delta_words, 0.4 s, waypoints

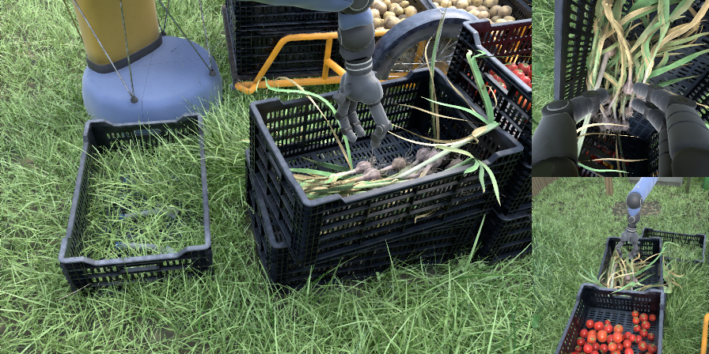R 259 770 913, 21 97 -15, -59 25 77, 40, tips 0 -32 176, 15 30 178, -15 31 178. Camera 1251, 1 71 71, 100 -2 0

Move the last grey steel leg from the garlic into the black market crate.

R left 1 down 9 away 1 tipnear 3 ccw 1 tipleft 2 close 9t500503499i500498499m500497499
